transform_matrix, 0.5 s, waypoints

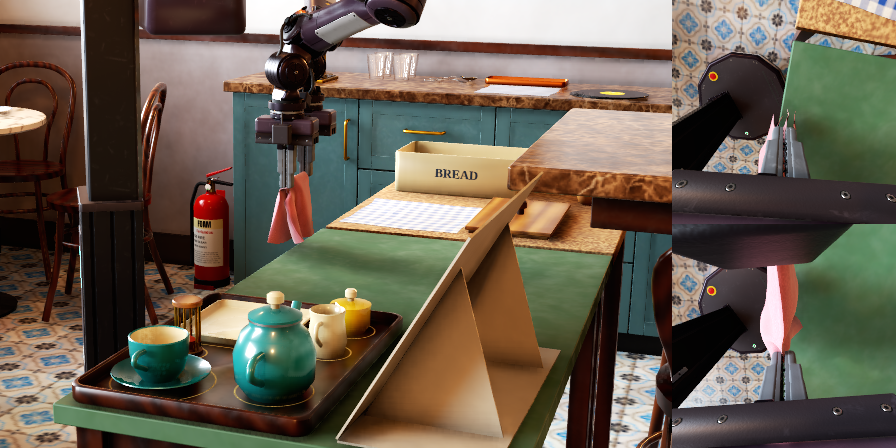R 214 -62 144, 0 1 -100, 88 -47 0, 2. L 276 47 144, -1 -1 -100, 88 -48 0, 2. Base. Camera -216 -2091 557, 24 94 -23, 97 -25 1
right matrix: 0.470 0.883 0.005 0.214 0.883 -0.470 0.009 -0.062 0.010 0.000 -1.000 0.144; gripper: 0.002
left matrix: 0.481 0.877 -0.007 0.276 0.877 -0.481 -0.010 0.047 -0.012 -0.001 -1.000 0.144; gripper: 0.002
base: 0.000 0.000 0.000

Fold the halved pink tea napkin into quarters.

right matrix: 0.458 0.889 0.004 0.214 0.889 -0.458 0.009 -0.062 0.010 0.000 -1.000 0.144; gripper: 0.000
left matrix: 0.480 0.877 -0.007 0.276 0.877 -0.481 -0.011 0.048 -0.013 -0.001 -1.000 0.143; gripper: 0.001
